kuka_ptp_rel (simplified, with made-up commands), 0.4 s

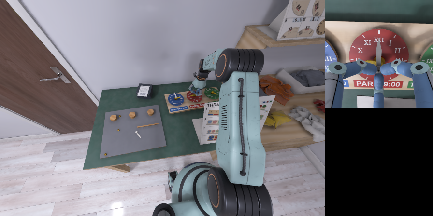R joints 13 51 75 2 50 100, 591 -140 79, 0 0 -100, -41 -91 0, 8, tips 0 -12 133, 11 6 132, -10 5 132. Torso joints 313. Base. Head -7 56. Camera 40 201 734, 56 -7 -83, -13 -99 0

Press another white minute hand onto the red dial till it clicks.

PTP_REL {A1 0.00, A2 0.88, A3 -0.04, A4 0.02, A5 -0.84, A6 -0.03}
GRIP(0.0)
